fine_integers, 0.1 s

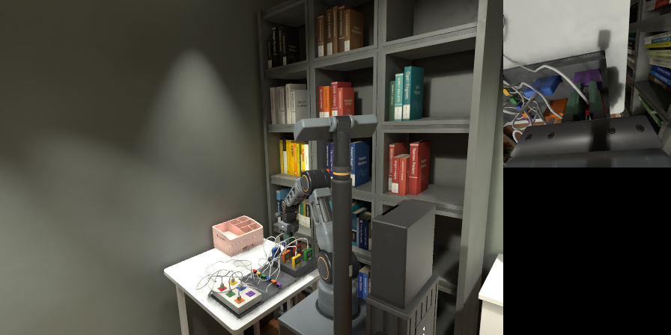R 472 -206 120, 11 0 -99, -1 -100 0, 10. Base. Camera -460 832 762, 74 -65 -18, -67 -74 -6
47152,-20556,12032,31325,-203,1790,1007,0,0,0

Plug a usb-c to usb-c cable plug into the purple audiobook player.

47163,-20559,12277,31342,-209,1676,99,3,0,1
